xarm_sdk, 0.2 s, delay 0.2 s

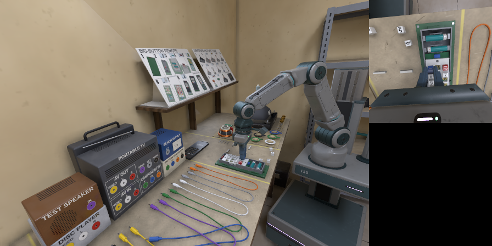R 517 -245 43, 0 1 -100, 97 24 0, 13. Base. Camera 1153 122 479, -60 -73 -33, -75 66 -9
arm.set_servo_cartesian([516.6, -245.3, 43.4, 179.8, -0.5, 103.9])
arm.set_gripper_position(104)
base.move(0.0, 0.0, 0.0)

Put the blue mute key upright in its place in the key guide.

arm.set_servo_cartesian([516.2, -244.6, 40.5, 179.8, -0.4, 103.8])
arm.set_gripper_position(90)
base.move(0.2, 0.0, 0.0)
